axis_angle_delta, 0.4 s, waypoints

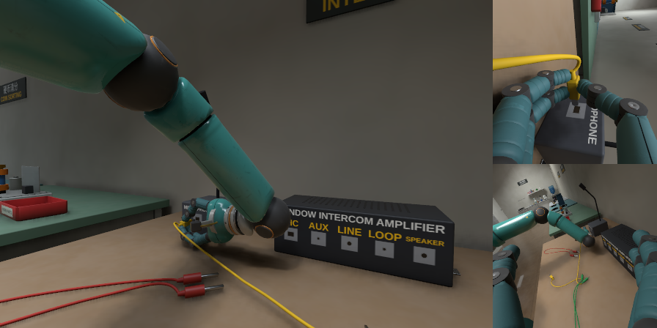R 482 -215 343, 19 98 -7, 94 -20 -29, 126, tips 0 -75 146, 12 74 147, -12 74 147. L 605 438 49, 14 97 -21, 14 19 97, 5, tips 0 10 143, 12 -12 146, -12 -13 146. Base. Head 29 2. Camera 181 44 207, 87 48 -3, 48 -88 0

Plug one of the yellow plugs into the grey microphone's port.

right position: 0.0 0.0 0.0
left position: 1.2 0.5 -0.1; rotation: -0.39 0.42 -0.82 0.1; gripper: 0.0; thumb: 0.0 -2.2 -1.2; index: 0.0 2.0 -0.9; middle: 0.0 2.1 -0.9
base: 0.0 0.0 0.0
